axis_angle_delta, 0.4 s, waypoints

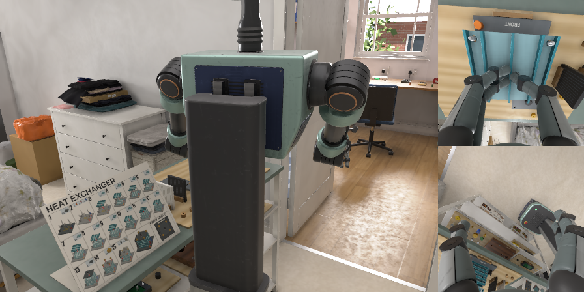R 582 -168 226, -1 0 -100, -83 -56 1, 126, tips 0 -80 143, 12 78 144, -12 79 144. L 540 373 157, 0 0 -100, -99 16 0, 0, tips 0 8 145, 12 -9 146, -12 -9 146. Base. Camera -807 -329 759, 84 42 -33, 43 -90 -3

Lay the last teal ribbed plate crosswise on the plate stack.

right position: 0.0 0.0 0.0; thumb: 0.0 0.1 0.0; index: 0.0 0.0 0.0; middle: 0.0 0.0 0.0
left position: 0.0 0.0 -1.0; thumb: 0.0 -0.8 -0.4; index: 0.0 0.6 -0.2; middle: 0.0 0.6 -0.2
base: 0.0 0.0 0.0
